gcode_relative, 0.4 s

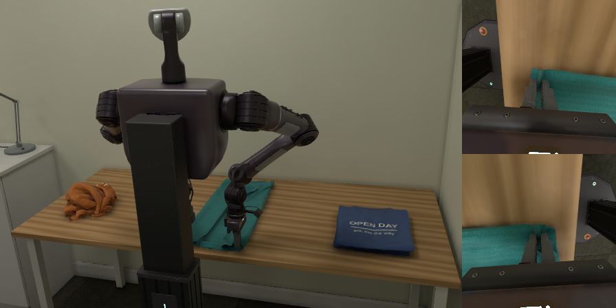R 279 -106 16, 0 0 -100, -100 0 0, 7. L 280 109 17, 0 0 -100, 100 -1 0, 8. Base. Camera -1230 -540 938, 90 27 -33, 27 -96 -5

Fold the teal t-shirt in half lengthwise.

T1 G91 G1 X1.0 Y-0.6 Z0.1 A0.0 B0.0 C0.0 S7.5
T2 G91 G1 X1.1 Y0.0 Z0.1 A0.0 B0.0 C0.0 S7.7
